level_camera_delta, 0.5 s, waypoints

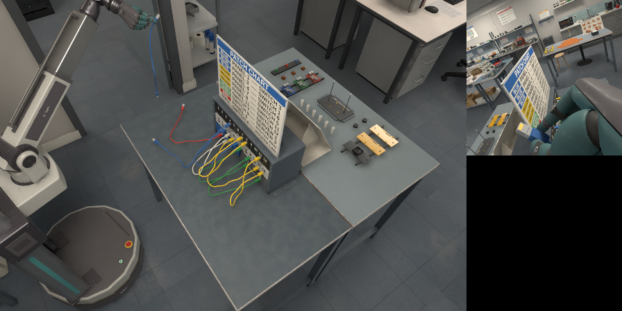R -334 795 1292, 80 50 32, 37 0 -93, 0, tips 14 37 122, 17 60 122, 7 33 70, -8 28 64, -17 31 56. Base. Camera 1400, 0 80 59, 100 0 0

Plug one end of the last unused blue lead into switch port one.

R500500500t502513495i501489497m500500500r500500499l500500500 B500500500
